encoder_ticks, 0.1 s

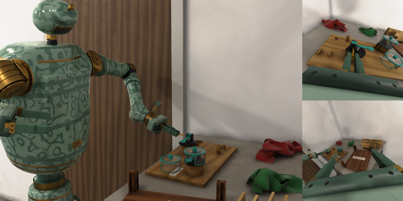R joints -43 36 69 140 -74 61 -59, 318 -367 319, 79 57 -20, 58 -81 -4, 110. L joints 36 81 -80 126 -31 -54 -50, 445 332 93, 93 -13 -34, -14 -99 0, 10. Torso joints 323. Base. Camera 891 -1030 544, -37 90 -20, 93 38 -2
1553,2457,2829,3637,1201,2745,1371,110,2455,2965,1141,3486,1690,1439,1480,10,323,0,0,2048

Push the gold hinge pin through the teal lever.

1553,2457,2829,3637,1201,2745,1371,110,2463,2958,1146,3479,1701,1447,1468,0,323,0,0,2048
